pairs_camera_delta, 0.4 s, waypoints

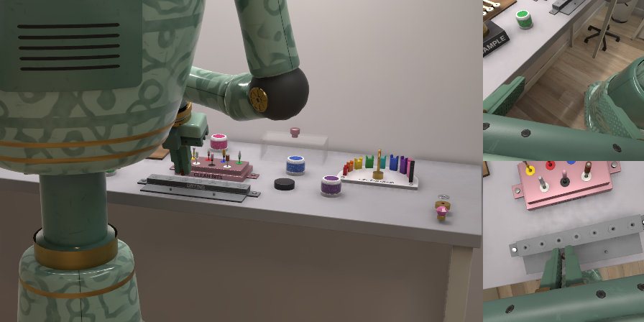R -115 11 1587, 8 77 63, 96 10 -25, 7. L -475 22 1503, 72 53 45, 18 49 -85, 110. Base. Camera 554, 2 -95 -31

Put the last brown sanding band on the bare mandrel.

R: position x=+14 y=-44 z=+61 rotation rx=-0.1 ry=+0.1 rz=+0.0 grip=-7 | L: position x=+0 y=+0 z=+1 | base forward=+0 left=+0 turn_left=+0.0
